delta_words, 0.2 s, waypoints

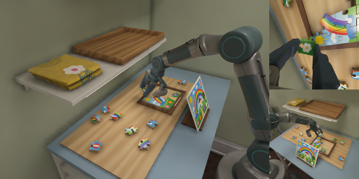R 63 607 909, -28 92 27, 37 36 -86, 44. Base. Camera 694, -1 54 84, 100 1 0

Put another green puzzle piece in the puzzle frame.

R right 22 up 3 away 11 tipnear 6 cw 21 tipleft 6 close 10 B500500500
